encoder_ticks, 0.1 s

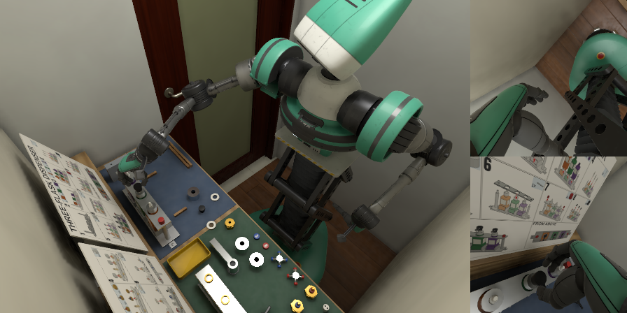R joints 57 42 -49 91 26 -101 78, 570 -310 1053, 0 -1 -100, 62 -78 1, 33, tips 15 22 124, 24 71 125, 7 70 125, -10 42 57, -22 41 51. L joints -57 17 9 136 -149 103 -89, 26 209 834, -37 -74 -56, 25 -66 71, 96, tips 15 12 123, 21 -106 124, 4 -106 125, -13 -107 122, -28 -104 102. Torso joints 368. Base. Camera 725 335 1846, -45 -48 -76, -72 69 0
2691,2529,1494,3080,2345,903,2939,33,15,22,124,24,71,125,7,70,125,-10,42,57,-22,41,51,1401,2236,2154,3592,354,3222,1040,96,15,12,123,21,-106,124,4,-106,125,-13,-107,122,-28,-104,102,368,0,0,2048

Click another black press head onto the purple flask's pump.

2672,2576,1522,3129,2363,876,2951,38,15,20,124,24,73,125,7,73,125,-10,41,61,-22,40,55,1400,2236,2153,3593,353,3221,1041,96,15,12,123,21,-106,124,4,-106,125,-13,-107,122,-28,-104,102,368,0,0,2048
